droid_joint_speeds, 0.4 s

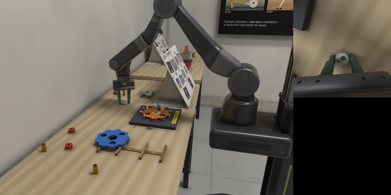R joints 5 55 73 0 52 -126, 631 -116 13, 0 0 -100, 86 51 0, 39. Torso joints 485. Base. Camera 184 1013 494, 26 -90 -35, -96 -27 0

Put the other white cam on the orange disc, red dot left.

[0.00, -0.06, 0.00, 0.00, 0.06, 0.00, 0.79, 0.000, 0.000, 0.000, 0.000]
